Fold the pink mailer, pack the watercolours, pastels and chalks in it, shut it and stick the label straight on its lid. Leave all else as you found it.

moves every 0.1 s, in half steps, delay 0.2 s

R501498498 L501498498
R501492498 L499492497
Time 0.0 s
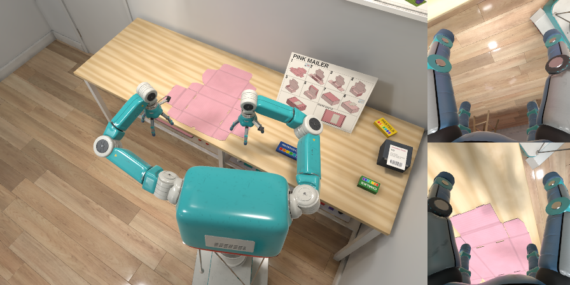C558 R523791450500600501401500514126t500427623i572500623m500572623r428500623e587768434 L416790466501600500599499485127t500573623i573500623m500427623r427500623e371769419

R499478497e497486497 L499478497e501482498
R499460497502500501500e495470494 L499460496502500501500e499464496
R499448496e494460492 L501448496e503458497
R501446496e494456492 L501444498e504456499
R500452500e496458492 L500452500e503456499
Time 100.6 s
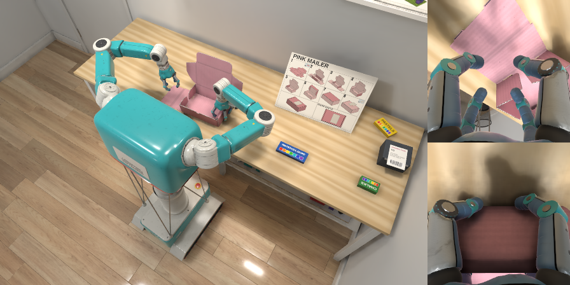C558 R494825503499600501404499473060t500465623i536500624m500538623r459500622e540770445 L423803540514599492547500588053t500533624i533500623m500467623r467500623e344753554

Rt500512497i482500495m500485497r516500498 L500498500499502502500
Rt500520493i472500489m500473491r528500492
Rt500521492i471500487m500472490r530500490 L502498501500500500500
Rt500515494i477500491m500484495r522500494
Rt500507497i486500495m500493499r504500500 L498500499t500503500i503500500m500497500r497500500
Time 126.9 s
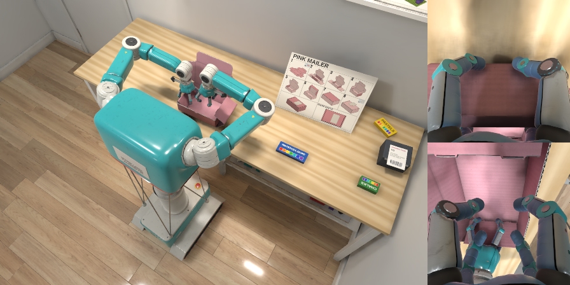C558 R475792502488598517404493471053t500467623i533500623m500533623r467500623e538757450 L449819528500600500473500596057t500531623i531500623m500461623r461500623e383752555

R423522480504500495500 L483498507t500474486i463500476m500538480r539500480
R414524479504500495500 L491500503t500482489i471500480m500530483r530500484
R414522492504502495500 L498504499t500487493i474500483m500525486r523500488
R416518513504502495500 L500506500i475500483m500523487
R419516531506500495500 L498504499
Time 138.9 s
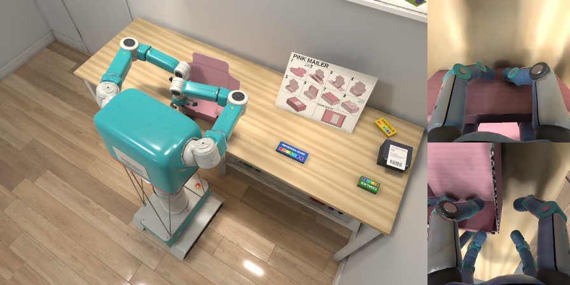C558 R440809507493596528404501472053t500467623i533500623m500533623r466500623e512763468 L446822530500600500473499596013t500514618i515500618m500488616r489500617e380754556

hold
hold
R508528501489486494500 L500510500
R511524504489474494500r502500503 L500506500
R511524504489468494500
R511524504489468494500
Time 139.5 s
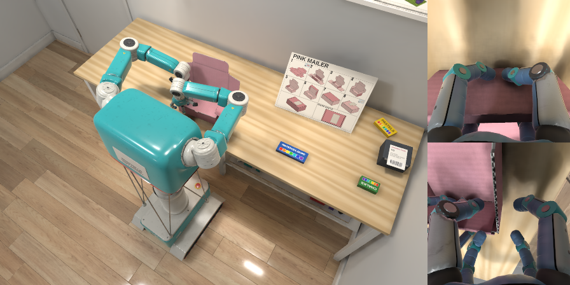C558 R440809507492596528405501468053t500467623i533500623m500533623r466500623e513763468 L446822530500600501473499596013t500514618i515500618m500488616r489500617e380754556

R511524504489468494500r502500503
R511524504489470494500
R510526503491476495500
R508526502491480495500r503500502
R506526502491482495500
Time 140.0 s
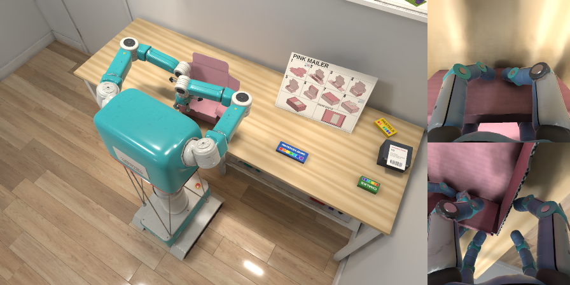C558 R443809508485596524420502441053t500467623i533500623m500533623r466500623e517763466 L446822530500600500473500596013t500514618i515500618m500488616r489500617e380754556

R506526502492486493500
R504524499492490493500
hold
R504524499i499500500
Rr505500502
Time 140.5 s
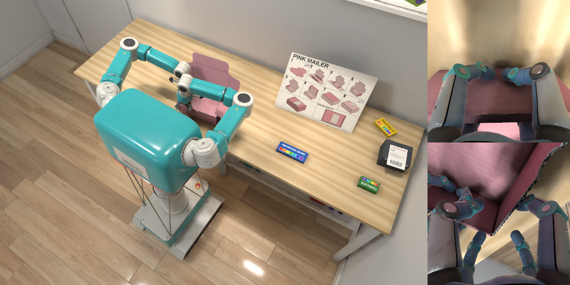C558 R443809509482596522426502432053t500467623i534500623m500533623r465500624e518763465 L446822530500600500473500596013t500514618i515500618m500488616r489500617e380754556

R504522499r506500501
R502512501
R499500502i499500500r507500501
R502492501
R504490499i498500500r506500500
Rr506500499
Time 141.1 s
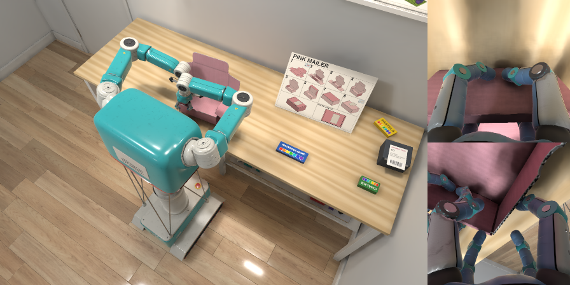C558 R443809509483597520427501432053t500467623i535500624m500533623r466500625e517762466 L446822530500600500473500596013t500514618i515500618m500488616r489500616e380754556

Rr502500499
R500500500i497500499r497500499
R500506500r496500499
R502512501
R502514501
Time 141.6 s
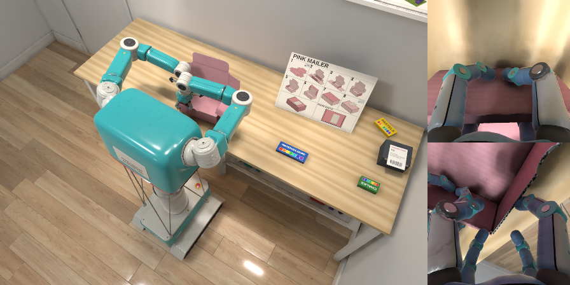C558 R444808508484597519427501431053t500467623i534500623m500533623r469500624e517761466 L446822530500600500473500596013t500514618i515500618m500488616r489500616e380754556

R503516499r498500500
R502514501r496500501
R502512501
R499510502r494500502
Rr493500502
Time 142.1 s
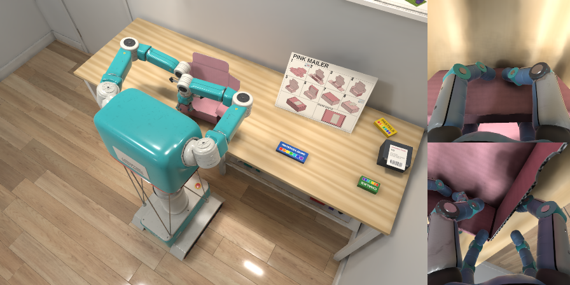C558 R444811508484597519427501432053t500467623i532500623m500533623r471500622e517763466 L446822530500600500473500596013t500514618i515500618m500488616r489500616e380754556

Ri500500501r492500503
Rr491500503
Ri501500501r490500503
Rr489500502
R503500499r489500502
R505492497i501500500r489500502
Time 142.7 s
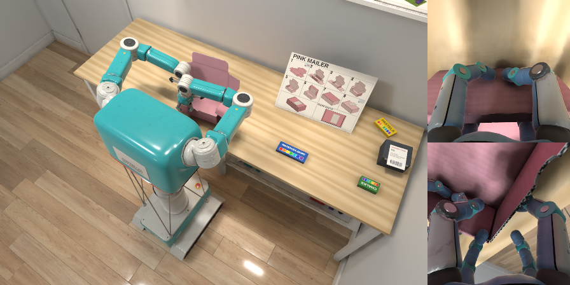C558 R444811508484597519427501432053t500467623i532500623m500533623r470500623e518763465 L446822530500600500472500596013t500515618i515500618m500488616r489500616e380754556

R500480500r489500502
R495470503i501500500
R490476505
R487488506r498500500
R490496505i498500499r505500499
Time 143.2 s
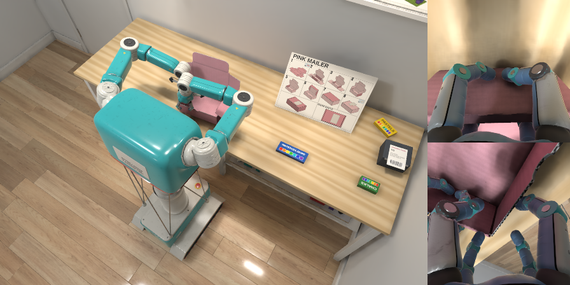C558 R445808508484597519427501432053t500467623i535500624m500533623r460500625e518761466 L446822530500600500473500596013t500514618i515500618m500488616r489500616e380754556

R497502503i497500499r507500499
R499508502r506500499
R500512500i496500499
R502512501
R503512499
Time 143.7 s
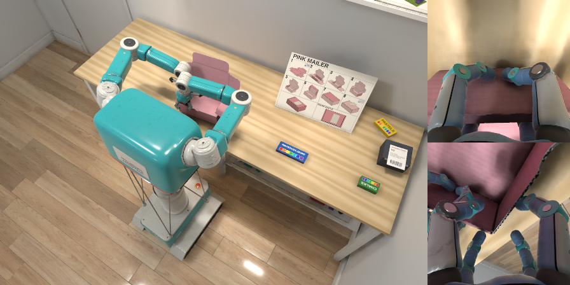C558 R443809509484597518427501431053t500467623i535500623m500533623r465500624e516761467 L446822530500600500473500596013t500514618i515500618m500488616r489500616e380754556

R503512499i497500500r502500500
Ri497500500
Rr503500500
Rr504500501
R502508501r505500501
R502498501
R503488499r505500501
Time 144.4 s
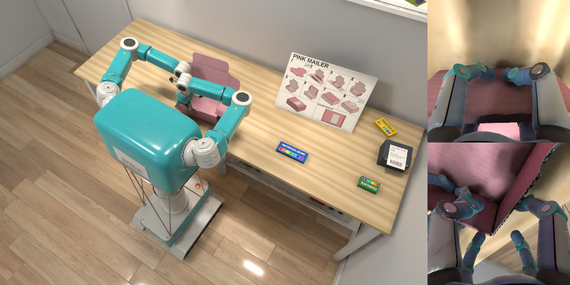C558 R443809509484597520427502431053t500467623i533500623m500533623r464500623e517762466 L446822530500600500473500596013t500514618i515500618m500488616r489500616e380754556

R502488501r506500500
R502492501
R502500501r499500500
R502506501i498500500
R502506501
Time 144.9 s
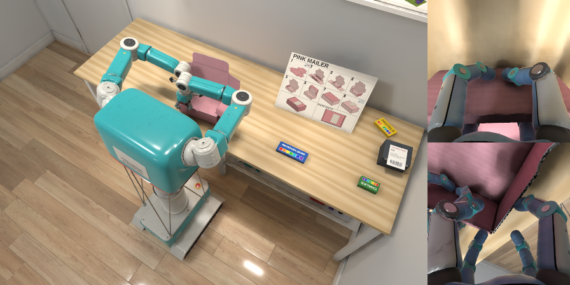C558 R443808509484597519427501431053t500467623i533500623m500533623r469500624e517761466 L446822530500600500473500596013t500514618i515500618m500488616r489500616e380754556

R502506501r497500500
Rr496500500
hold
Rr496500501
Ri500500501r496500501
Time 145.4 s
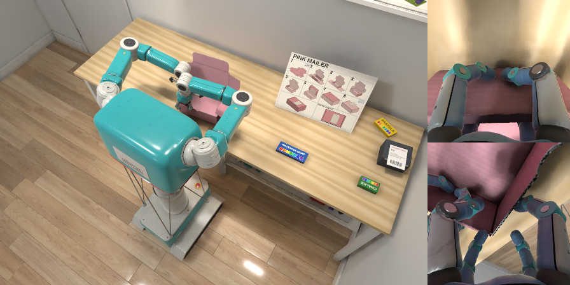C558 R444809508484597519427501431053t500467623i532500623m500533623r469500622e517762466 L446822530500600500473500596013t500514618i515500618m500488616r489500616e380754556

R499502502r495500501 L498504499t500488492i478500485m500518488r518500487
R499494502 L498500499t500493496i485500491m500511494r512500493
R497488501i501500500r494500502 L498496499t500497499i489500495m500506497r507500497
R497488503 Lt500499500i493500497m500503499r503500499
R497494501r499500501 L499496497t500501500i496500498m500500501r501500500
R498502499r502500500 Lt500502500i498500499m500498501r499500500
R501506498i498500499r503500499 Lt500502501i499500500m500497501r498500501
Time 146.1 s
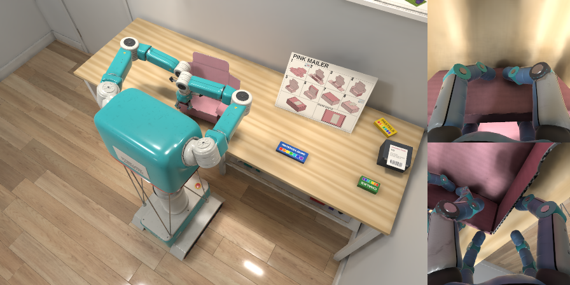C558 R443808509484597518427501431053t500467623i535500624m500533623r463500624e516761467 L446822531500600500472500596015t500516619i515500618m500488617r489500617e380754556

R501510498 Lt500505502i505500502m500493503r493500503
R501512498 Li506500502
R501514498r503500500 Lt500499501i500500501m500499501r500500501
R503518497 Li496500500m500503500r503500500
R503518497i498500500r504500501 Lt500496500i494500499m500504499r505500499
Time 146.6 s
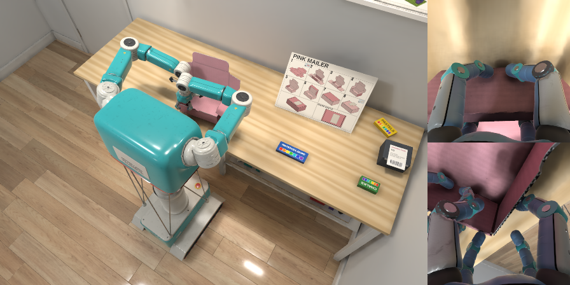C558 R443809509484597519427502431053t500467623i534500623m500533623r464500622e517762466 L446822530500600500473500596027t500521620i519500620m500482620r483500620e380754556

R503518497r505500501 Lt500500502i501500503m500498503r498500503
Rr507500501 Lt500502502i507500503m500498503r498500503
Lt500505502m500499503r499500503
Rr508500502 Lm500502501r502500501
Rr509500502 Lm500504500r504500500
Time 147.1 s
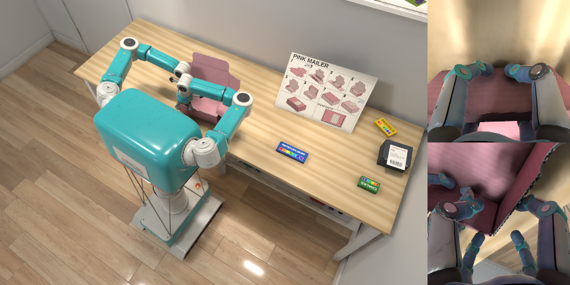C558 R443810509483596521427502431053t500467623i533500623m500533623r463500622e517763466 L446822530500600500473500596025t500519622i519500623m500482622r483500622e380754556

Lm500505500r505500500
Rr510500501 Lm500505500r505500500
Rr511500500 Lm500505500r505500500
Rr512500500 L499498502m500505500r505500500
Lm500506500r506500500
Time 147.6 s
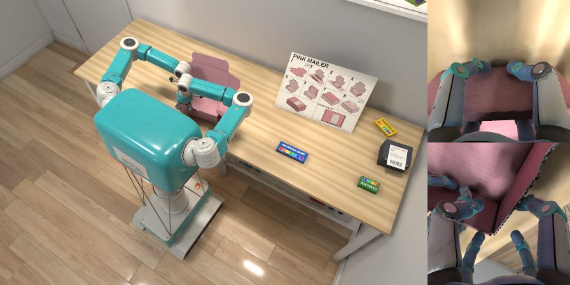C558 R443810509482596521427502431053t500467623i534500623m500533623r462500624e518763466 L446822530500600500473500596023t500523623i523500623m500487623r489500623e380754556

Rr514500499 Lm500501500r504500500
Lt500495498i495500498m500505497r505500497
Rr515500499 Lt500492497i490500496m500509494r509500494
R499516497493508496500i497500499r516500498 Lt500488495i485500493m500515491r514500490
R494512498493520496500 L500496500t500486494i484500492m500518488r518500487
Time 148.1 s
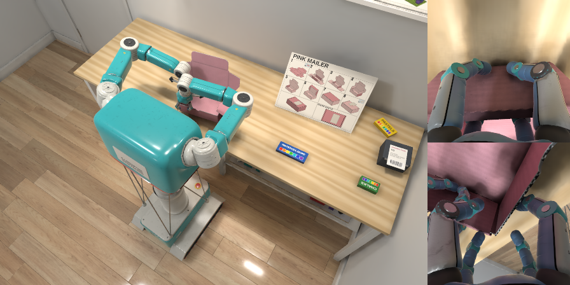C558 R443810509482596521427502431053t500467623i534500623m500533623r463500624e518763466 L446822530500600500473500596018t500522623i520500622m500491623r492500624e380754556

R492506498493530496500r516500498 Lt500489495i487500494m500516490r516500489
R494498494493534496500i501500500r515500498 Lt500488494i486500493m500517489r518500488
R494492492493536496500 Lt500486493i484500492m500519487r520500486
R492488491495536496500
R494488492497528497500
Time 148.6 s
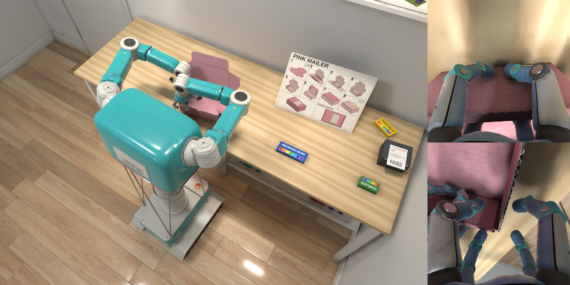C558 R441809509488597523414501449053t500467623i532500622m500533623r469500624e515762467 L446822530500600500472500596015t500519622i516500621m500492622r494500622e380754556

R495490494498514499500r499500500
R499494497500504500500r490500501 Lt500492497i491500496m500513493r513500492
Rr489500502
Rr491500501 Lt500491496r514500491
Li490500495
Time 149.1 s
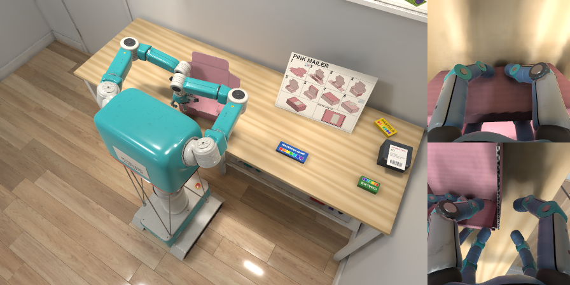C558 R441807508492597523407501463053t500467623i533500623m500533623r473500623e512761469 L446822531500600500473500596015t500520622i517500621m500492622r493500622e380754556

hold
L499498497
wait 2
R499502497 L499498497
R499506497
R501510498
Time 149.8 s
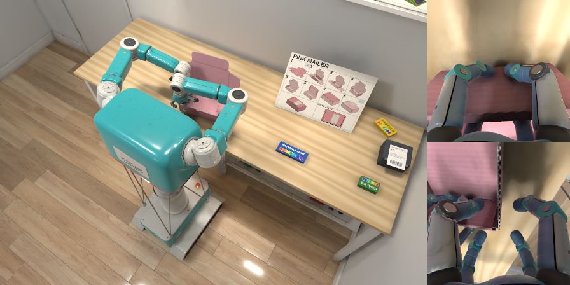C558 R441807508492597523407501463053t500467623i533500623m500533623r467500623e512761469 L446822530500600500473500596015t500520622i517500621m500492622r493500622e380754556

R501512498 Lt500489495i488500494m499515491r516501490
R501512498 Lt500491495i490500495m499513492r514501491
R501514496 Lm499513492
R501518496 Lt500491496m499512492r514501491
R503520497 Lm498512492r514501491
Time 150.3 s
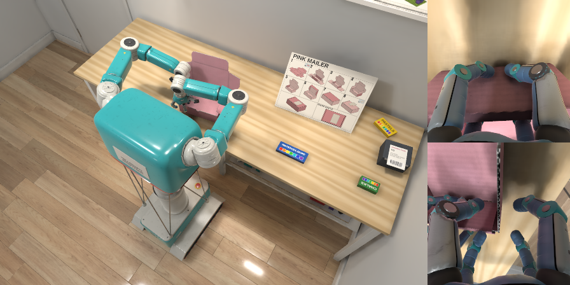C558 R441809508492597524407501463053t500467623i533500623m500533623r466500622e512762468 L446822530500600500473500596015t500520622i517500621m500492622r493500622e380754556

R503522497 Lt500490496i489500495m498513492
R503522497r502500503 Lt500489495i487500494m498515491r517501489
R503522497 Lt500487494i485500492m498517489r519501487
R503522497r503500504 Lt500486493i484500491m498518488r520501486
Lm498518488r520501486
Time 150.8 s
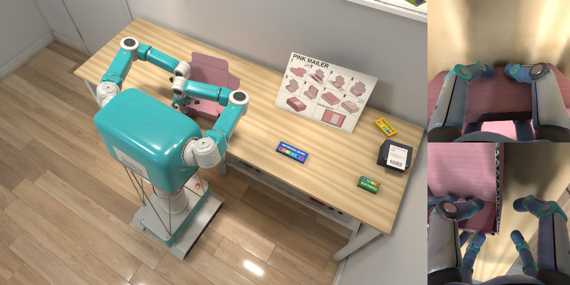C558 R441810508491596526407501463053t500467623i533500623m500533623r465500621e513763468 L446822530500600500473500596014t500519622i516500621m500492622r493500622e380754556

Rr504500504 Lm498518488r520501486
R503524499 Lm498518488r520501486
Rr505500504 Lm498518488r520501486
Lt500488494i486500493m498516490r518501488
Lt500490495i488500494m498514492r515501490
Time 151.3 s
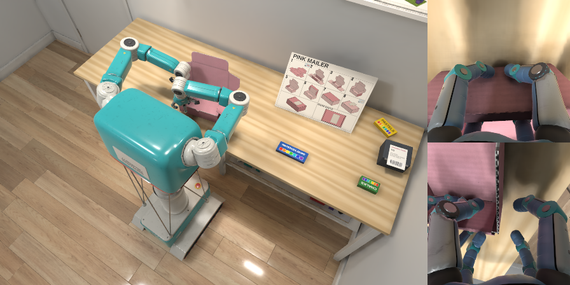C558 R441810508491596527407501463053t500467623i533500623m500533623r465500622e514763468 L446822530500600500473500596014t500519622i516500621m500492622r493500622e380754556

R503528497 Lt500492497i491500496m497512494r513501492
Lt500493497i492500497m497510495r512501493
Lt500494497i494500497m497509495r511501493
Li494500497m497508495r510501494
Li495500497m497508495
Rr505500504 Lt500494498i495500498m497507496r509501495
Lm497507496
Rr505500503 Lt500493497i493500497m497509495r512501493
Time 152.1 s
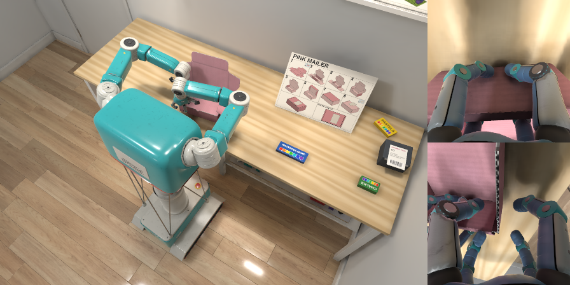C558 R441809508490596528407501463053t500467623i533500623m500533623r465500623e514763467 L446822530500600500473500596015t500520622i517500621m500492622r493500623e380754556

L501500498t500491495i490500495m497512493r515501490
L499504497t500490495i489500495m497512492r515501490
Rr505500502 L499508497m497512493
L499512497m497512493r514501491
Rr506500502 L499516497m497512493
L499518497i490500496m497512494
